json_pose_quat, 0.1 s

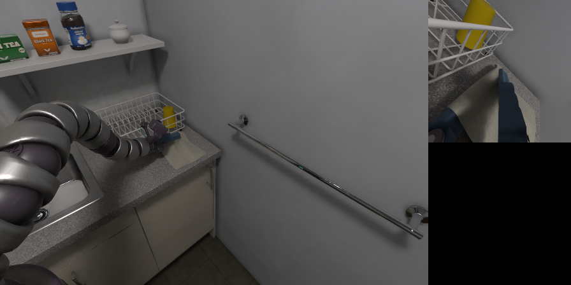R 709 473 955, 90 27 -34, 44 -58 68, 2. Camera 280 -316 1594, 52 60 -61, 76 -65 0
{"arm": {"position": [0.709, 0.473, 0.955], "rotation": [0.147, 0.695, 0.431, 0.556], "gripper": 0.002}}

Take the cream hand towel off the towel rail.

{"arm": {"position": [0.708, 0.470, 0.957], "rotation": [0.159, 0.695, 0.421, 0.560], "gripper": 0.000}}
